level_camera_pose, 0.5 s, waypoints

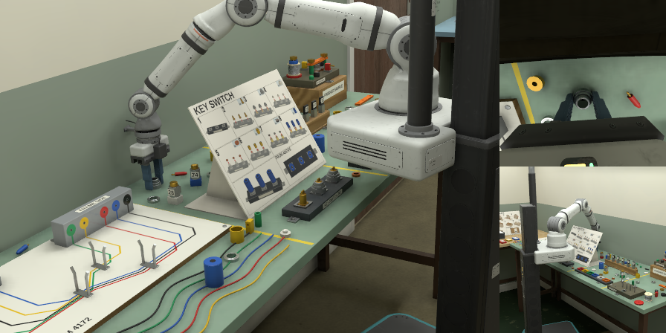R -298 669 1697, 1 100 0, 49 0 87, 36. Base. Camera 683, -2 35 94, 100 6 0
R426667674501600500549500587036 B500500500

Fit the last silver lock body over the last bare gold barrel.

R425650672501600500549500587026
